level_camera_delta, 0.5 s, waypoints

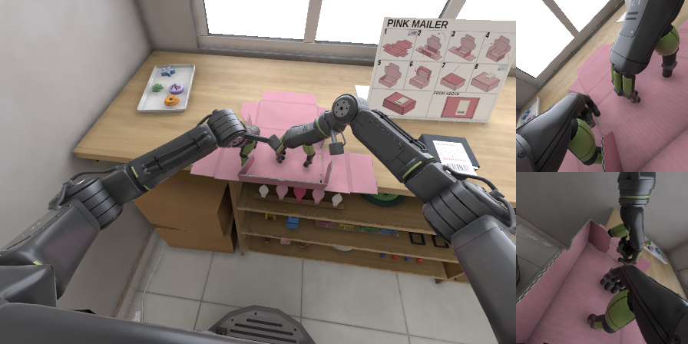R 106 552 459, 1 100 1, -97 0 24, 59, tips 16 11 124, 20 88 125, 5 82 125, -12 82 122, -27 84 109. L -22 545 475, 0 100 0, -30 0 -95, 25, tips 18 -19 106, 16 -74 108, 6 -43 74, -10 -40 66, -22 -39 60. Base. Head 8 53. Camera 1369, 0 80 60, 100 0 0

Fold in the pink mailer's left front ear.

R502518498499501496472t500519497i501486499m500495499r500500500l500500500 L522511485499481500499t503500500i500500500m500500500r500500500l500500499 B501500500 E501499
